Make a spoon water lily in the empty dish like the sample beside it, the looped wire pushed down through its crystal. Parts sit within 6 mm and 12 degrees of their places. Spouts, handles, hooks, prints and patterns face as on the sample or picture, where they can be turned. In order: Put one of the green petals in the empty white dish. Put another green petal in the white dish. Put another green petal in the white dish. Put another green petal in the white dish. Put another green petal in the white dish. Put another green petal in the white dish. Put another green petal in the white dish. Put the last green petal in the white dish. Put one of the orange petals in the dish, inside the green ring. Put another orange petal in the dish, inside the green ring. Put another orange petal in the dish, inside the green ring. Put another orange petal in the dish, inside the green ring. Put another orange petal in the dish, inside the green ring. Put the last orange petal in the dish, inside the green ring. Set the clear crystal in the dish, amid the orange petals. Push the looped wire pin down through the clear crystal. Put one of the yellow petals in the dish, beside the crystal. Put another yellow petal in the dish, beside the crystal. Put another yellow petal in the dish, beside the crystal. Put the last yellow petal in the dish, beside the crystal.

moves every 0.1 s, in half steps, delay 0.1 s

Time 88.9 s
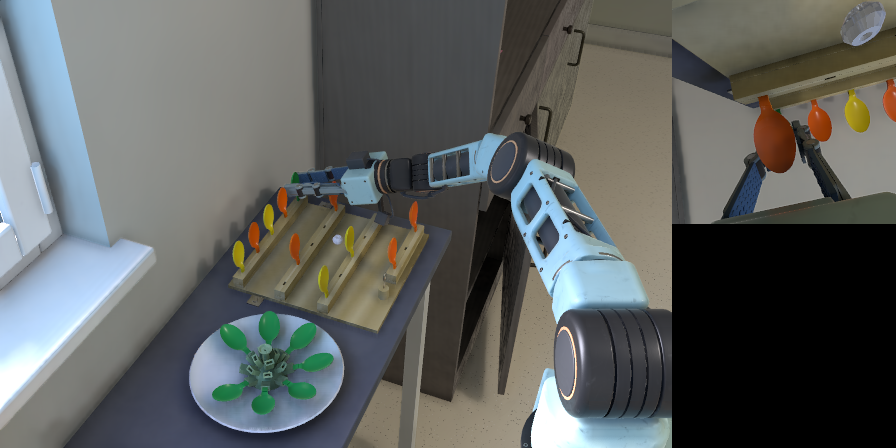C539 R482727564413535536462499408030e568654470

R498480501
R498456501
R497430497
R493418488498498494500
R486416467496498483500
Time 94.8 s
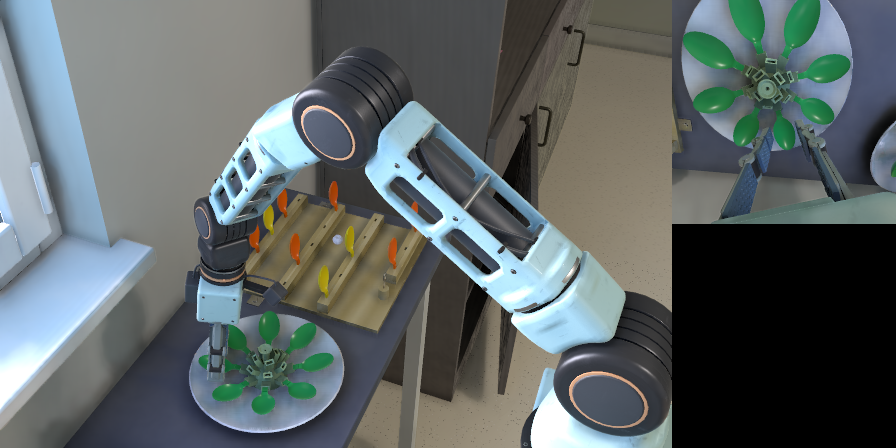C539 R455731454487599499503499400041e507596414

R513420513500502497500
R532422530500506497500
R552432548502508499500
R568454561503510500500e548468520
R574472569501510502500e547476532
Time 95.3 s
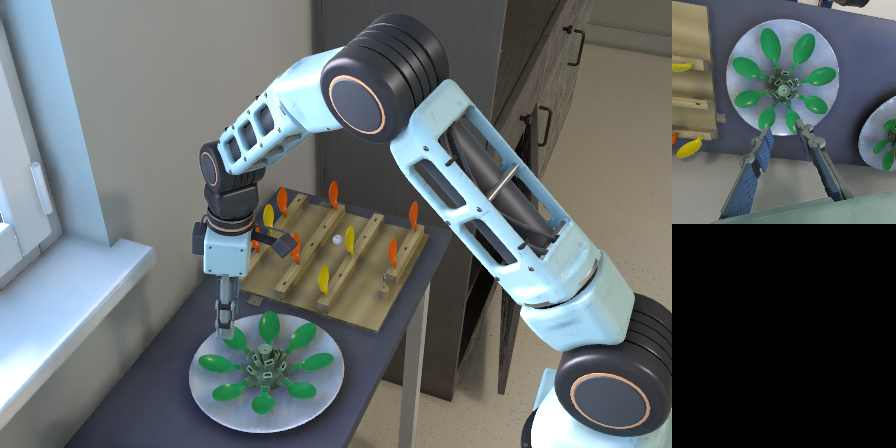C539 R462711460489599500499500400041e515585410

R577488572501510504500e541486534
R578496573501510504500
R579500572501510504500
R579500572502510506500
R579500572502510506500
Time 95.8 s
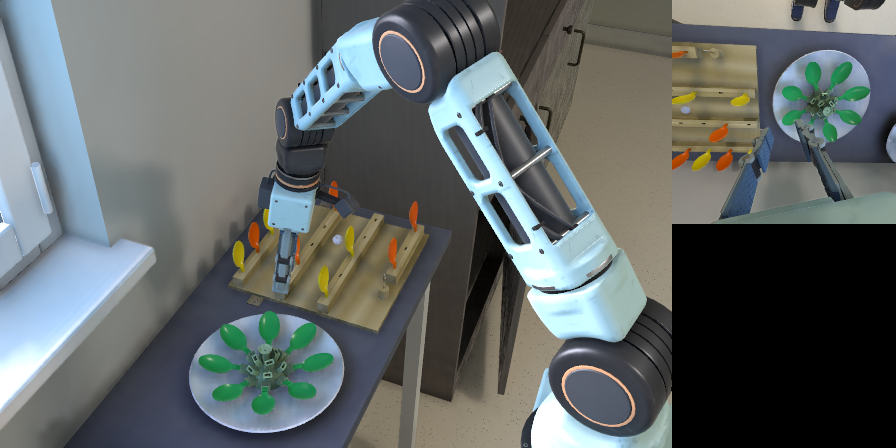C539 R483707480485599503490501401041e527581419

R579500572502510506500
R577500572504510507500
R578500573504512507500
R578500573504512507500
R577500572502510509500
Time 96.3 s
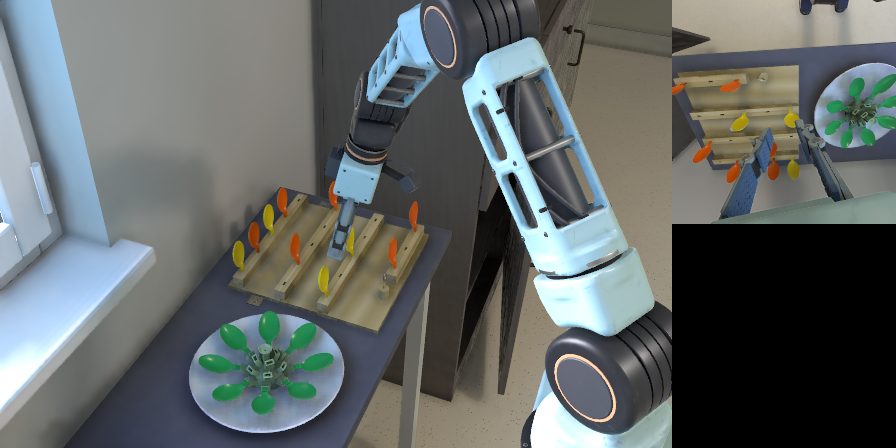C539 R505707500479597506480502402041e538582431

R578500571502510509500
R578500571503510510500
R578500573503510510500
R577502572502510512500e559526544
R575510573505510516500
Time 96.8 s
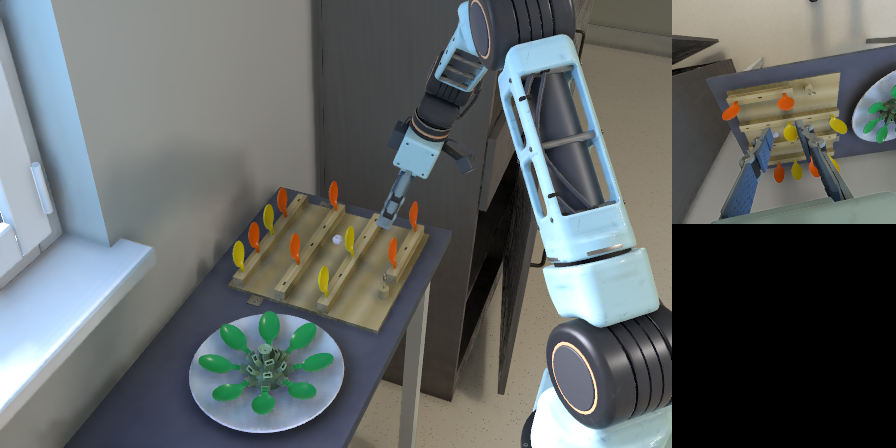C539 R526707520471595510470501405041e551587443

R570520570506510521500
R554534559507508525500
R534544545510506528500
R517542527510504525500
R503532513508502519500
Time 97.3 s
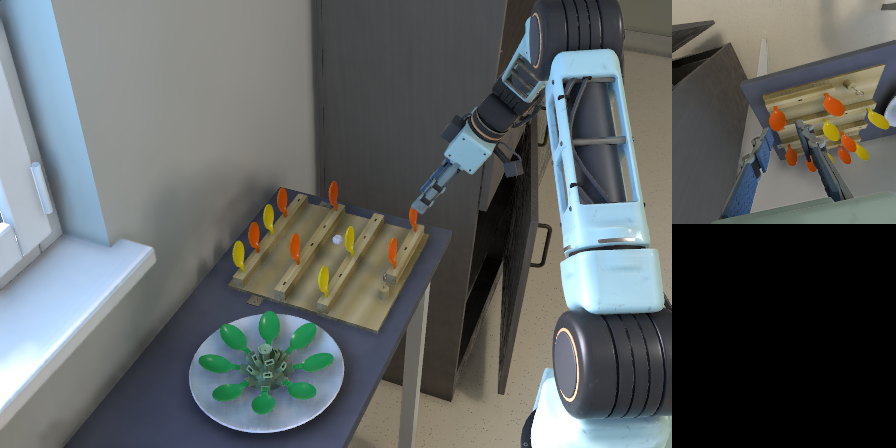C539 R542715537453586518463499407041e571599456

R495520504506500511500
R497510500504500505500
hold
hold
hold
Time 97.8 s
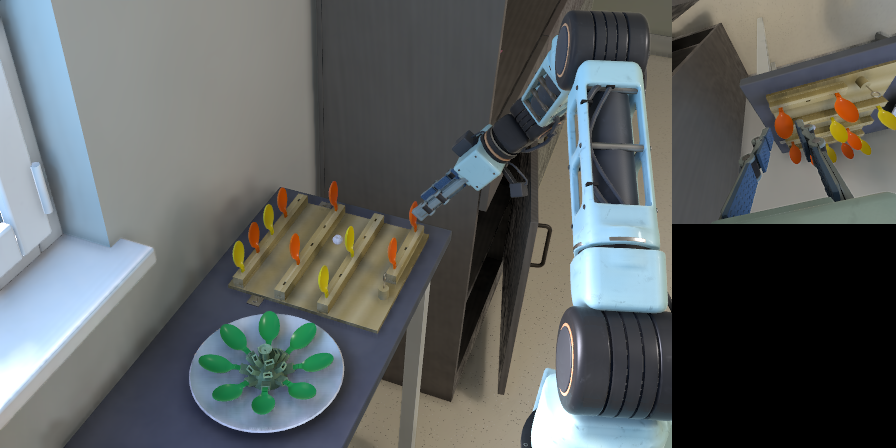C539 R542719539445580522462499407041e578604458

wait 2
R493508504
R487516506
R484522505
R485520507
R487520506
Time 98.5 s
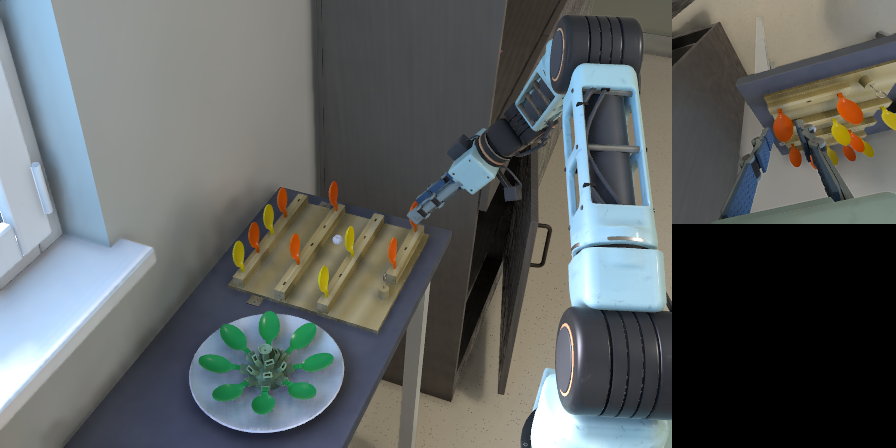C539 R540722539445580522462499407041e577606460

R488518504
hold
R498502501
R500500500500500500489
hold
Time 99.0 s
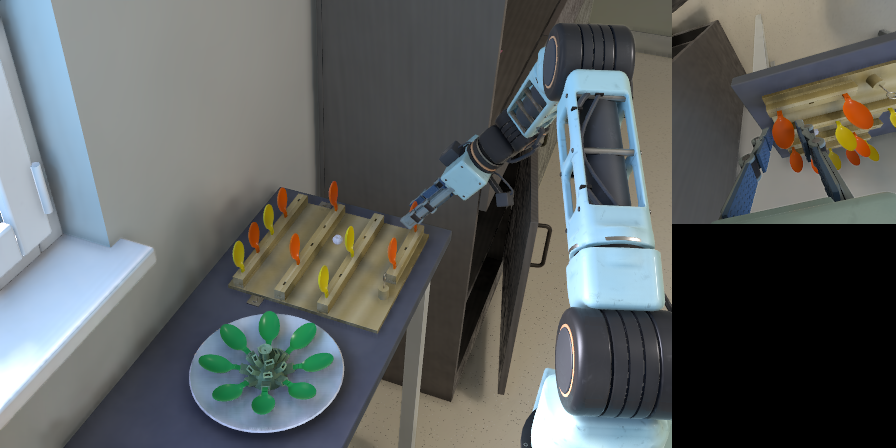C539 R537726540445580522462499407041e576609461

hold
hold
R500500500500500500497
hold
hold
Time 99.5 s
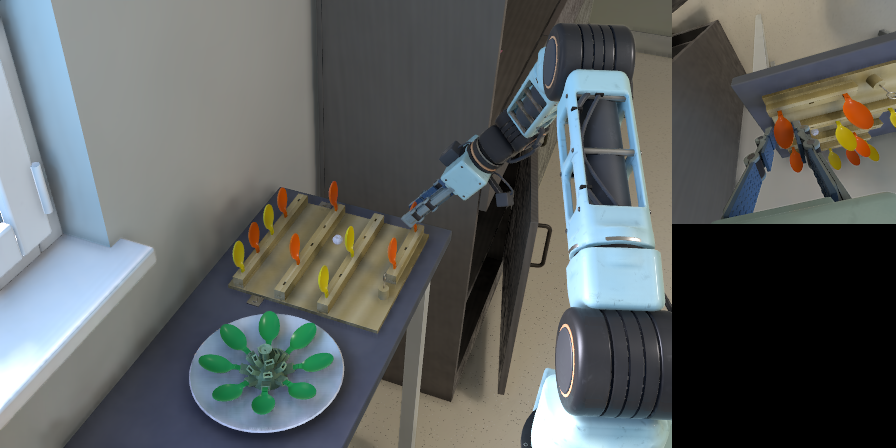C539 R537726540445580522462499407030e576609461

R498480501
R497456500
R493430495502496496500
R488418489505488493500
R484428477510480490500
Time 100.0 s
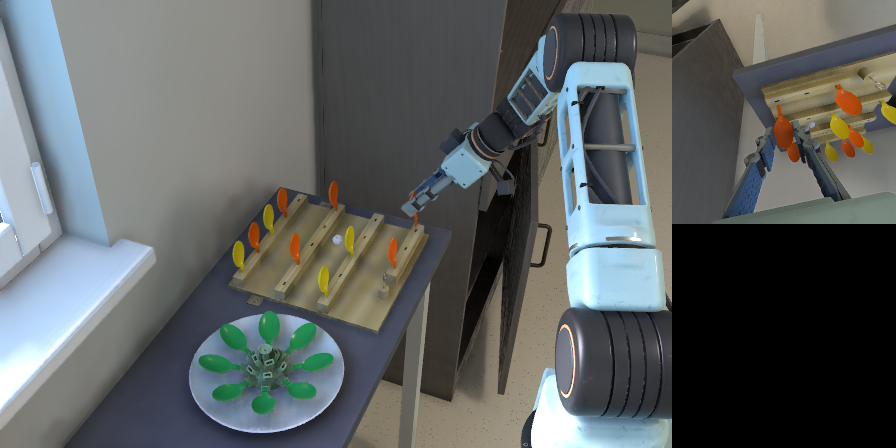C539 R537717540445581522463500407030e574603458

R482452468513474484500
R482468465513470481500
R481478464513468481500
R484484464513468484500
R481488464513468484500
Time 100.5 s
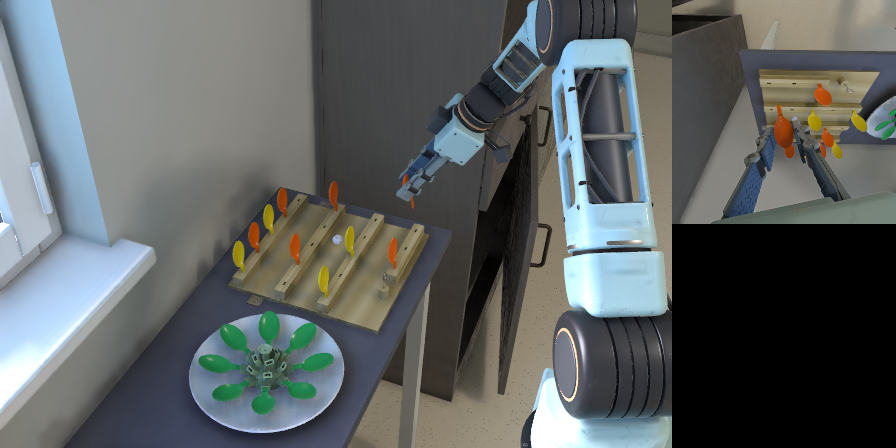C539 R532704532452586519488515402030e568590449

R481492464510468484500
R481494464510468484500
R484494464510468484500
R482496463510468484500
R482498463509468485500
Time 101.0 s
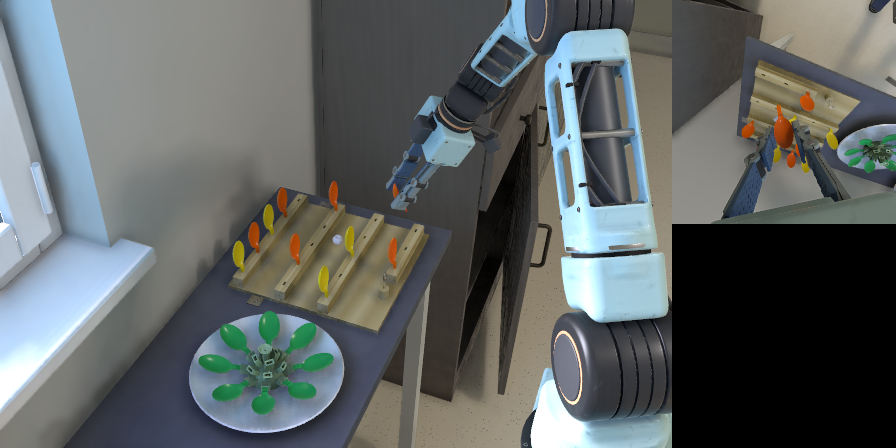C539 R527701522460590516521526406030e564583442

R482500463509466485500
R482502463509466485500
R482500463507466487500
R482500463507466487500
R482500463507466487500
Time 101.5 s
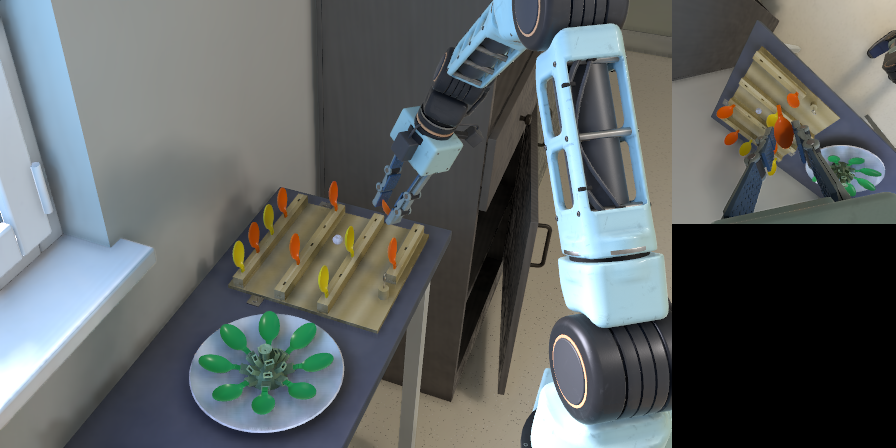C539 R522701511468594513553529420030e560579437

R482500463506466488500
R482500463506466488500
R482500463506464488500
R482500463506464488500
R482502463504466489500
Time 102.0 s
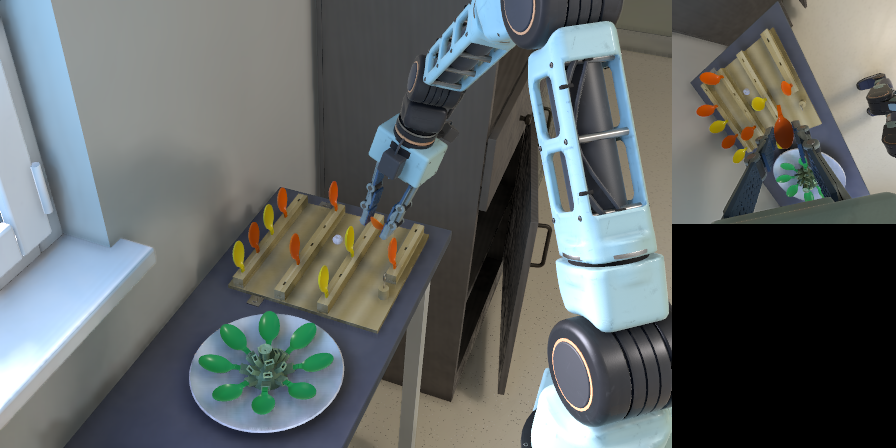C539 R518701501476597510580525445030e556576431

R481500464504464492500
R481500461504464492500
R482500463505464491500
R481500461505464491500
R482500463504464492500
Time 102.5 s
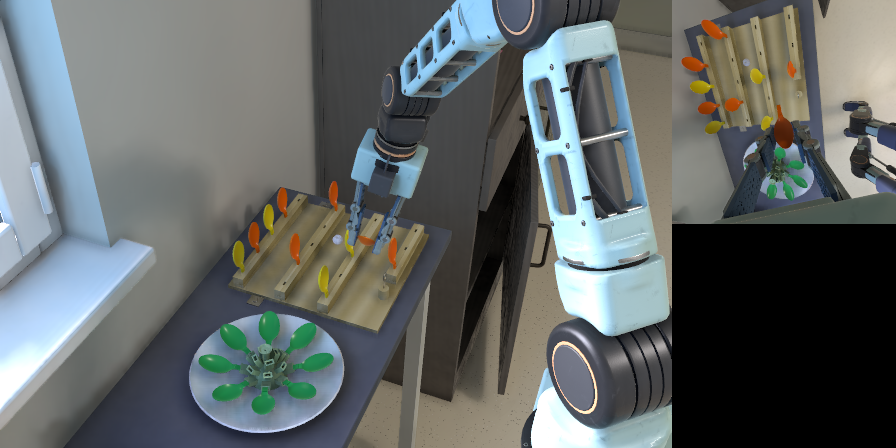C539 R513701491482598507595519476030e553573427

R481500461502464493500
R481500461502464493500
R482500463502464493500
R482500463502462493500e502494490
R482500463503462495500
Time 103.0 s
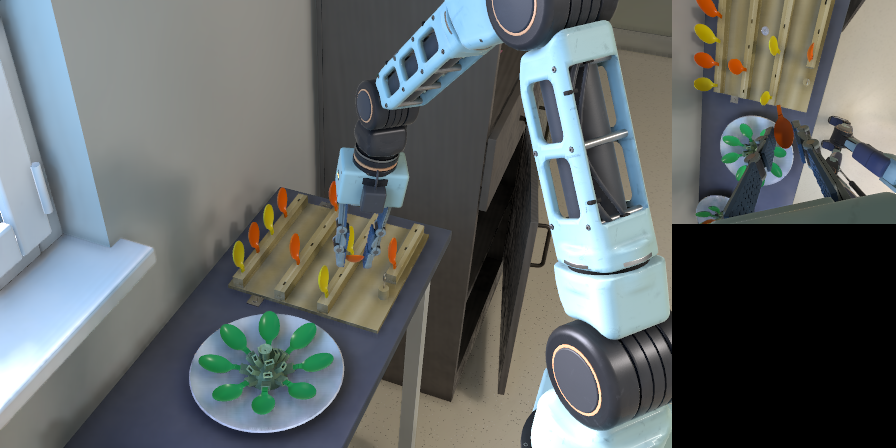C539 R508701481486599505599513508030e551571422

R484500461503464495500
R481500461502464496500
R481500461501462494500
R481502461501462494500
R481502461502464496500
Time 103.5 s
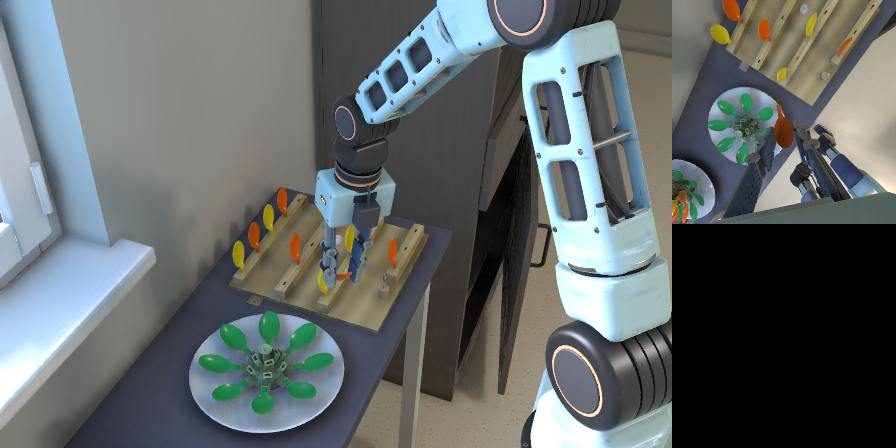C539 R503701469490599503589507546030e551570419

R482502463502464496500
R481504461502464496500
R481508461502464496500
R481510461500462497500
R482516463500462497500
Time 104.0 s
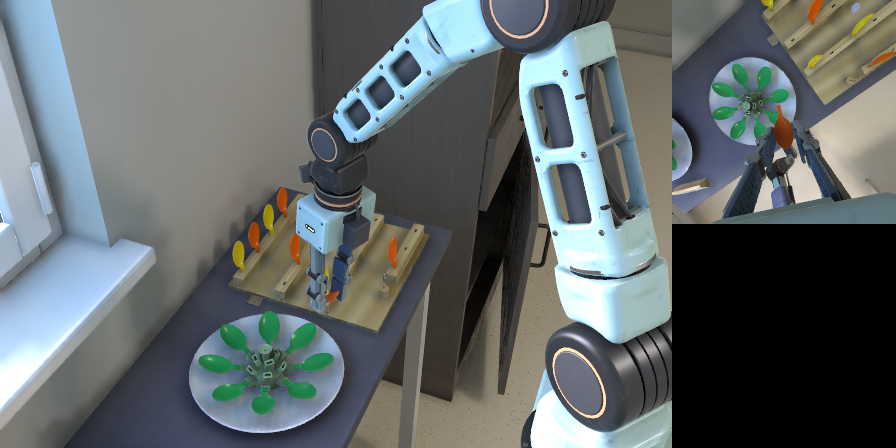C539 R498702459493600503567503574030e549569417

R482526463502462496500
R484544464502466499500
R483558467502468499500
R489560480500480500500
R495552491501492502500
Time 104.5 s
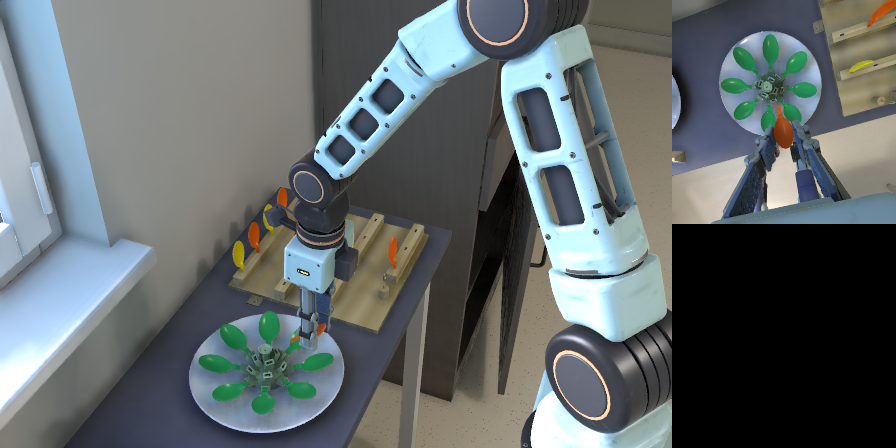C539 R494712449495600502538500592030e543573419

R500532497501498502500
R500514500
R500504500
hold
R500500500
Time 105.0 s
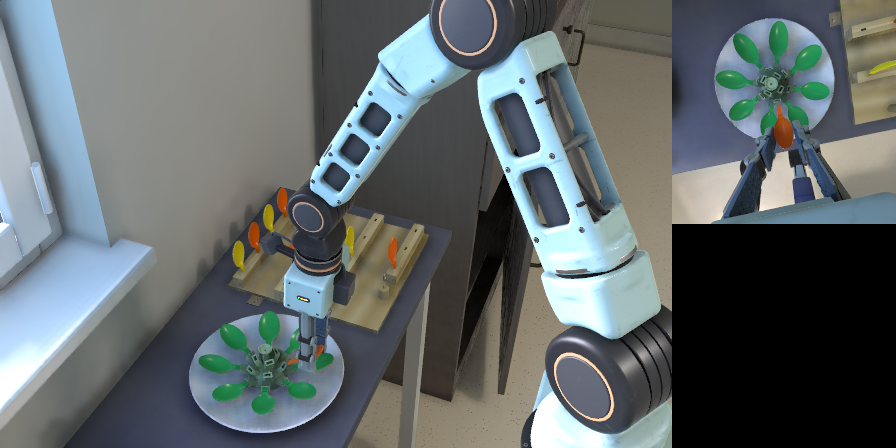C539 R493720448494600502535500594030e539576423

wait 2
R496504501
R491508502499500498500
R490510503
R493508504
R496506501
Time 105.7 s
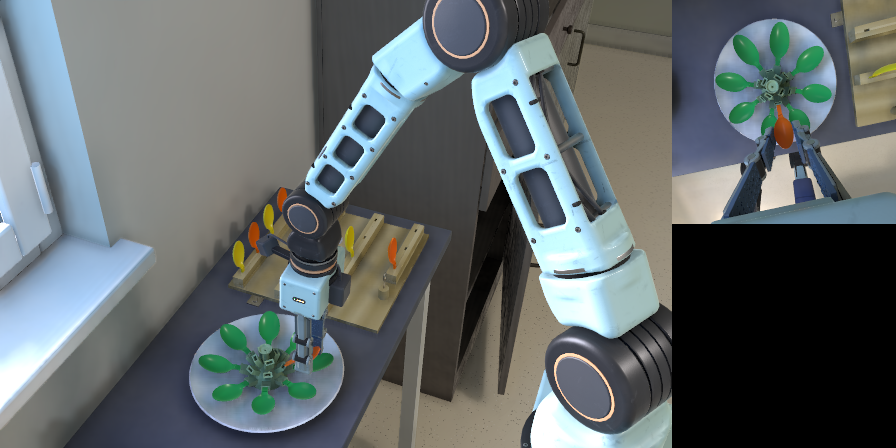C539 R491721448495600501535500594030e537578424

R494506502
R493508504
R490510503
R490510503
R493510504
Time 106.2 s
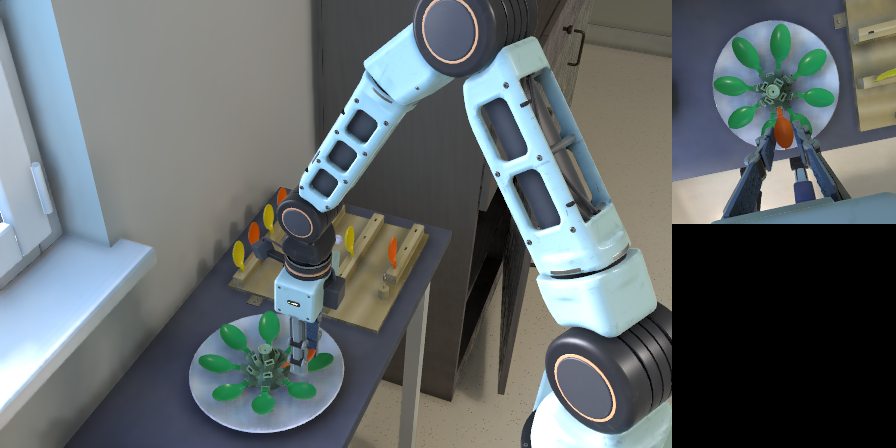C539 R489724449495600501535500594030e535580425

hold
R498502501
hold
hold
R497500500502500499511
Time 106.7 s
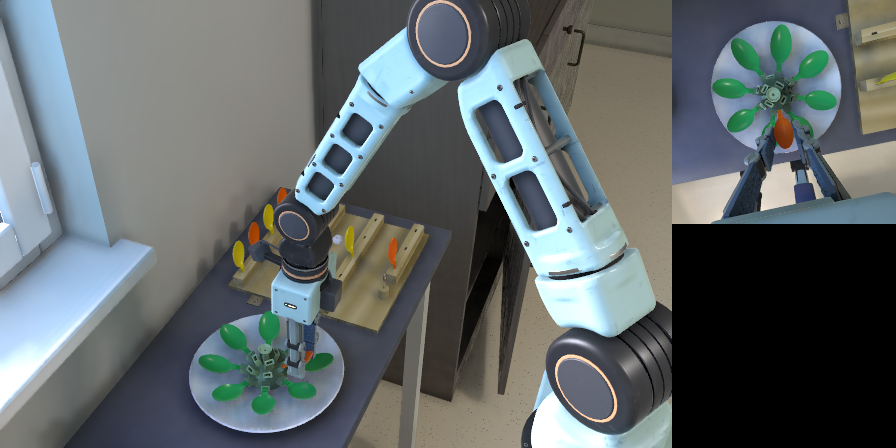C539 R489725449495600501535500594030e534581426

hold
R500502500500500500500
hold
R500500500
hold
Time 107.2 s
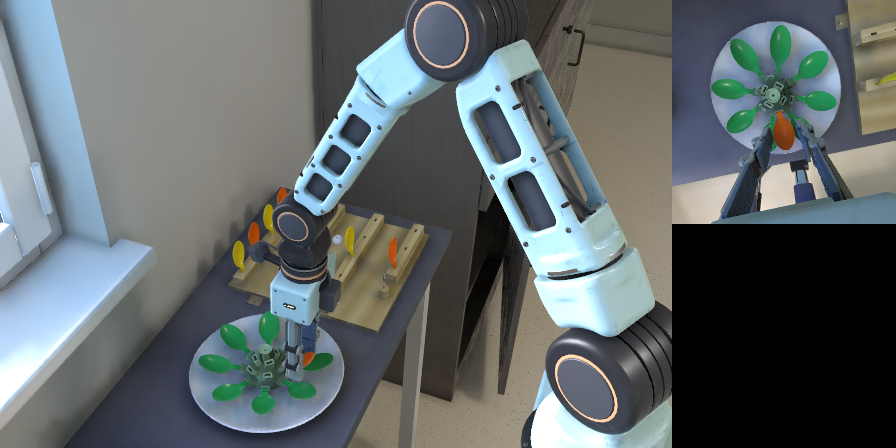C539 R489725449495600502535500594041e533581426

hold
hold
R500480500
R501456502
R510436512499500498500
R522430531
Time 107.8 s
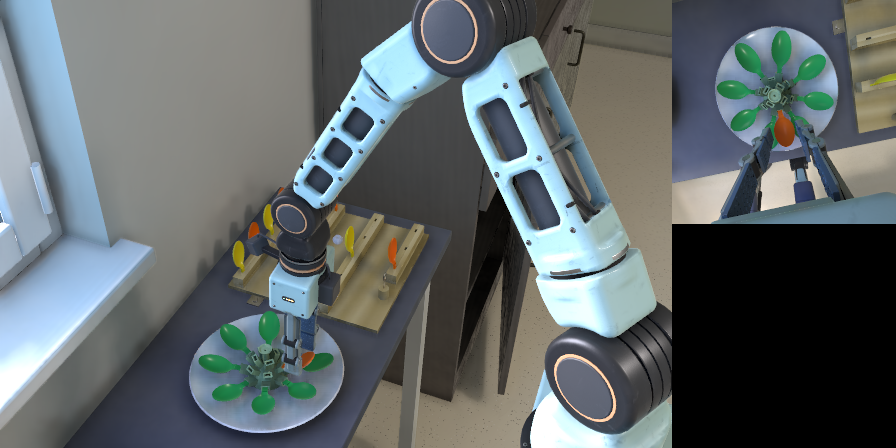C539 R488720449495600502535500594041e536578424

R537444558500500500500
R550466578500502503500
R558484587501502504500e551502531
R560494590502502506500
R560500590504502505500
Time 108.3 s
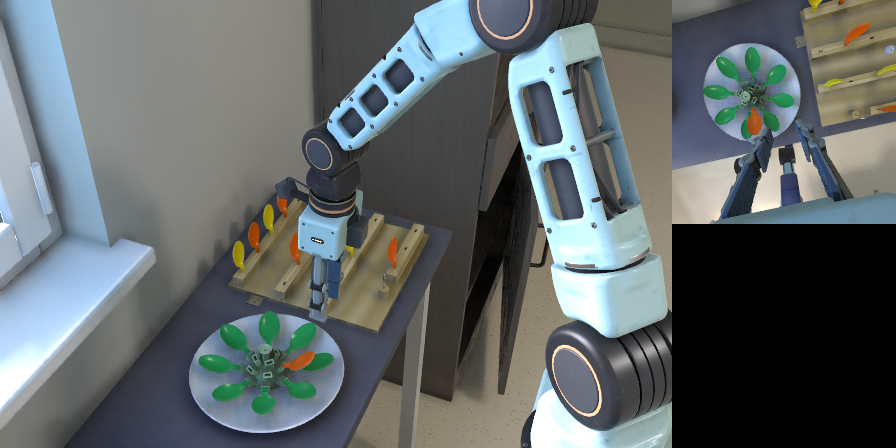C539 R499708466494600502536500593041e550574425

R560500593504502505500
R560500590502502506500
R560500590504502507500
R558502590504502507500
R558504590505500509500
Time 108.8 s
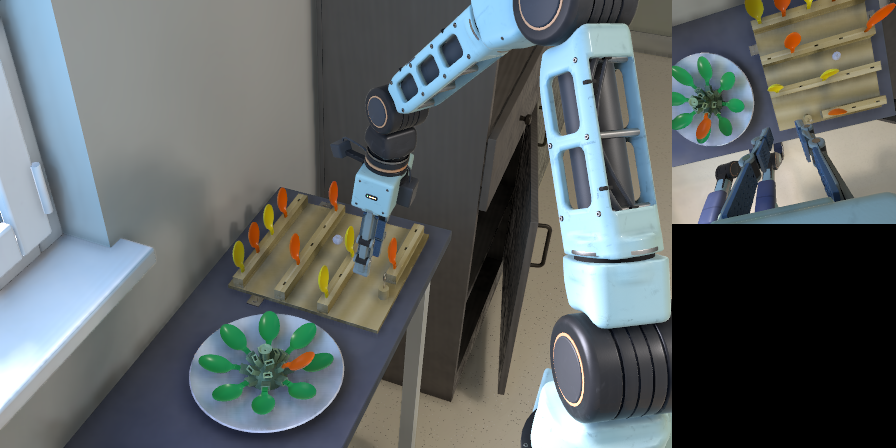C539 R515707491488599504537501593041e562578435

R554514585507500512500
R548528577507502515500
R529540551508502516500
R511542527508502516500
R500528510506500511500
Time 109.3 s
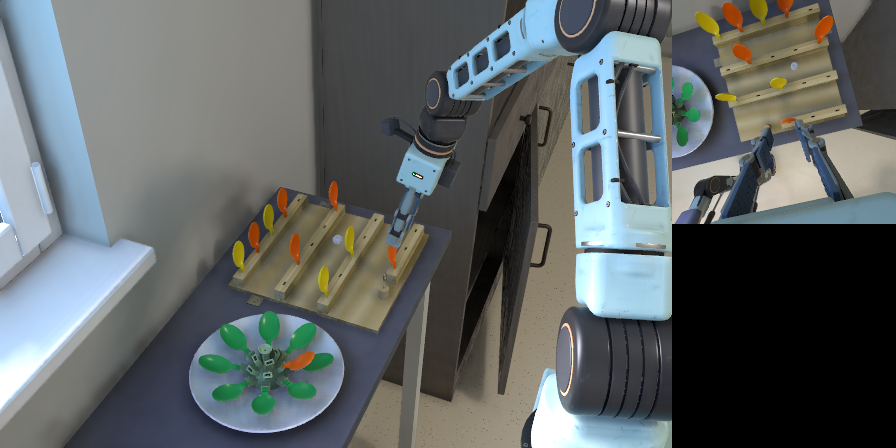C539 R528713512476597509538501593041e576587447

R498514501
hold
hold
R501500502
hold
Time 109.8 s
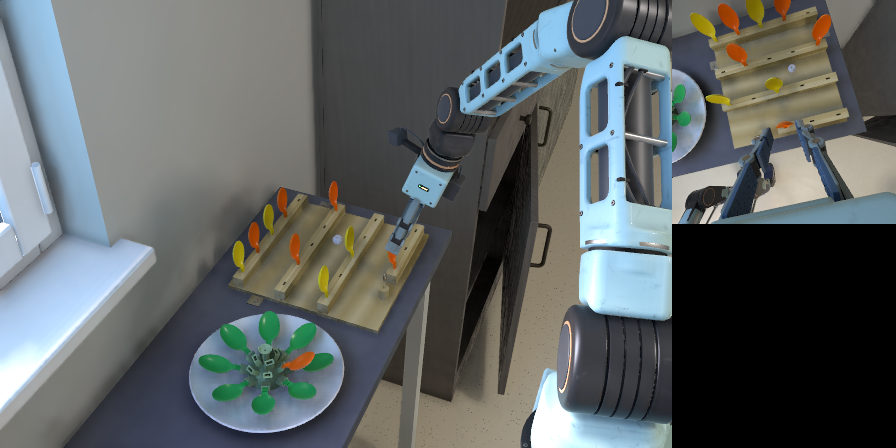C539 R528717513471595511538500593041e579590449

hold
hold
R496510501
R493520504
R493526504501500502500
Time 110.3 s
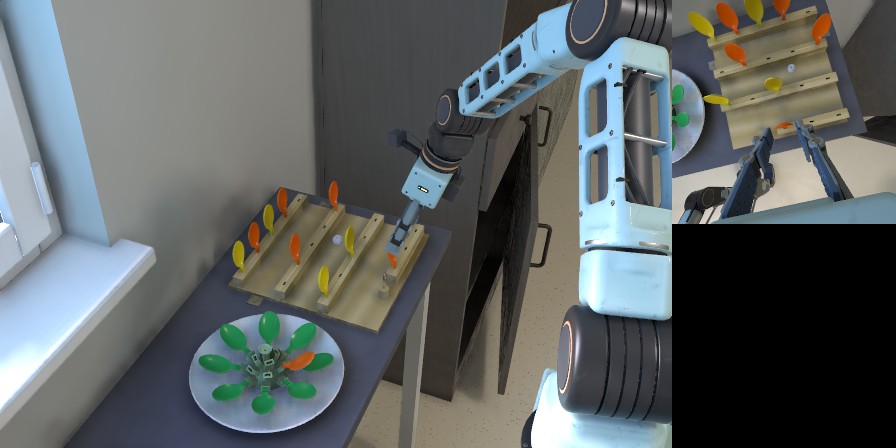C539 R528719513471595511538500593041e579591449

R493526504
R495522504
R494520502
R497512503
hold
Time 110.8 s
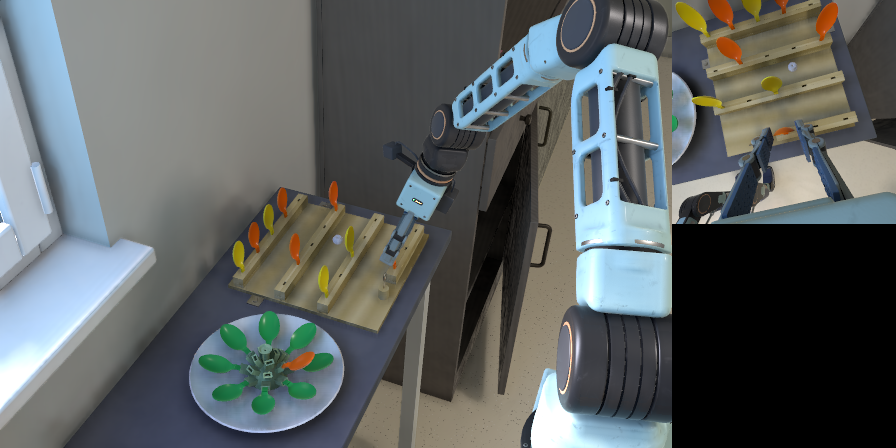C539 R526725514470595512538500593041e578595453

hold
R500500500500500500489
hold
hold
hold
hold
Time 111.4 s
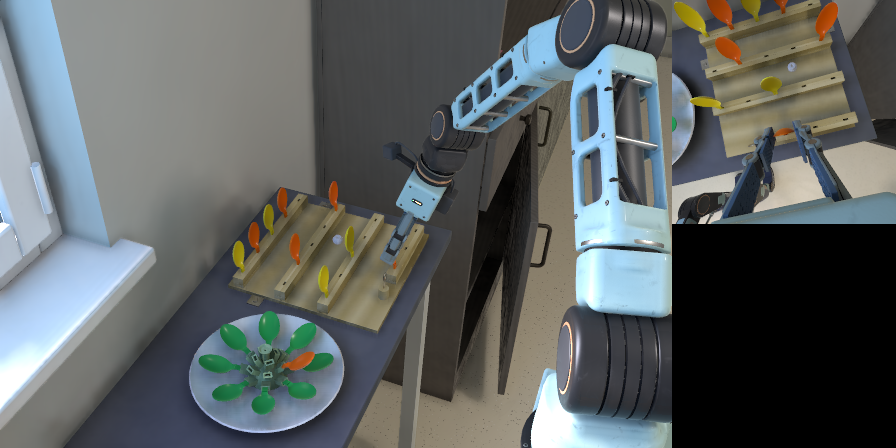C539 R526725514470595512538500593032e578596453

R500500500500500500497
hold
hold
hold
hold
R500480500
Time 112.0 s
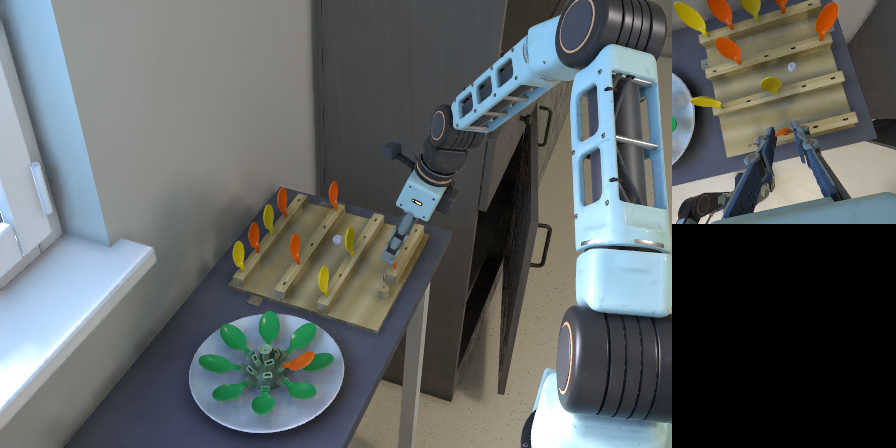C539 R526725514470595512538500593029e578596453

R497458500
R492434499499502498500
R485422494496506498500
R468424482491514495500
R452434470485522491500
